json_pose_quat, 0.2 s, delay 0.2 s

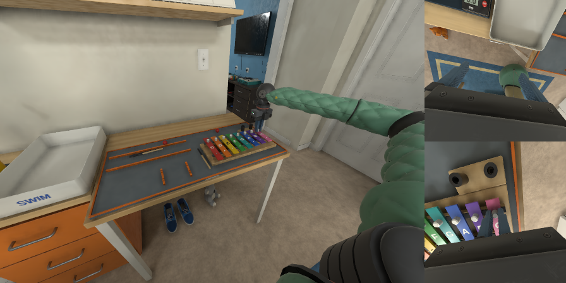R 691 -571 824, 0 0 -100, 0 -100 0, 13. L 590 483 1072, 0 0 -100, 0 -100 0, 110. Base. Head -24 34. Camera 139 -36 1225, 76 -33 -56, -40 -92 0
{"right": {"position": [0.691, -0.571, 0.824], "rotation": [0.001, -1.000, -0.001, 0.001], "gripper": 0.013}, "left": {"position": [0.590, 0.483, 1.072], "rotation": [0.000, -1.000, 0.000, 0.001], "gripper": 0.110}, "base": [0.000, 0.000, 0.000], "head": [-0.414, 0.590]}

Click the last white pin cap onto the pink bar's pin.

{"right": {"position": [0.691, -0.571, 0.825], "gripper": 0.028}, "left": {"position": [0.590, 0.483, 1.071]}}
